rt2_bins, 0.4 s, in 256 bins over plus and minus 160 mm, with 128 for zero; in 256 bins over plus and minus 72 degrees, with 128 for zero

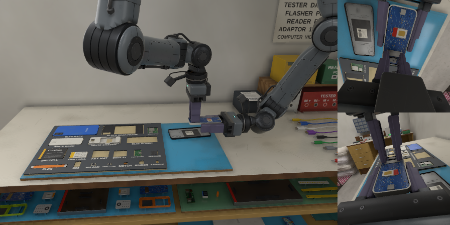R 166 -7 99, 37 93 0, 93 -37 0, 49. L 176 21 128, -1 -1 -100, -93 37 0, 20. Base. Camera -499 472 499, 81 -42 -40, -46 -89 1

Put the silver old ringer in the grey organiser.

0 128 128 128 128 128 128 160 128 128 128 129 128 128 222 128 128 128
